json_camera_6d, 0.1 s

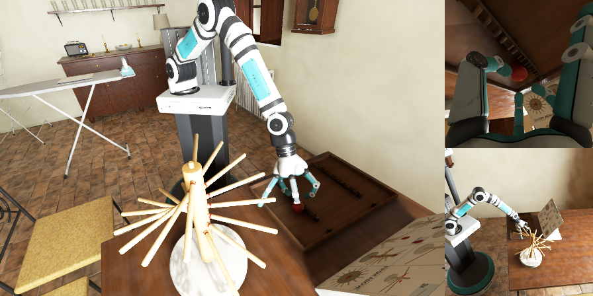R 240 163 694, 25 95 16, 36 6 -93, 48, tips 0 -32 133, 112 -36 130, 19 26 134, -19 26 133, -113 -36 129. Base. Camera 589, -7 -83 -55
{"arm": {"position": [0.240, 0.163, 0.694], "rotation": [0.898, -0.292, 0.330, 0.361, 0.056, -0.931], "gripper": 0.048, "thumb": [0.000, -0.032, 0.133], "index": [0.112, -0.036, 0.130], "middle": [0.019, 0.026, 0.134], "ring": [-0.019, 0.026, 0.133], "little": [-0.113, -0.036, 0.129]}, "base": [0.000, 0.000, 0.000]}

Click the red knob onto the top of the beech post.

{"arm": {"position": [0.243, 0.178, 0.696], "rotation": [0.894, -0.296, 0.336, 0.367, 0.055, -0.928], "gripper": 0.048, "thumb": [0.000, -0.032, 0.133], "index": [0.113, -0.036, 0.129], "middle": [0.019, 0.026, 0.134], "ring": [-0.018, 0.025, 0.133], "little": [-0.113, -0.036, 0.129]}, "base": [0.000, 0.000, 0.000]}
